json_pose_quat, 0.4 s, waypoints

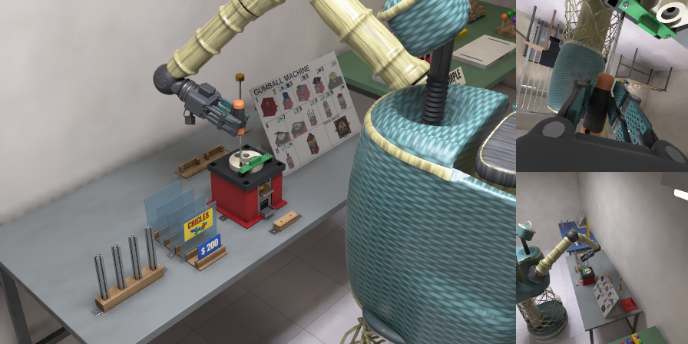R 609 -80 316, -93 -10 -34, 11 -99 0, 32. Base. Camera -347 1159 1191, 48 -68 -55, -81 -58 0
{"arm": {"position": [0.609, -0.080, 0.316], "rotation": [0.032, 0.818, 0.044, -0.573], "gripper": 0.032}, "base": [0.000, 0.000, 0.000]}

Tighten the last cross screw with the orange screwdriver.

{"arm": {"position": [0.608, -0.080, 0.322], "rotation": [0.032, 0.817, 0.044, -0.574], "gripper": 0.022}}
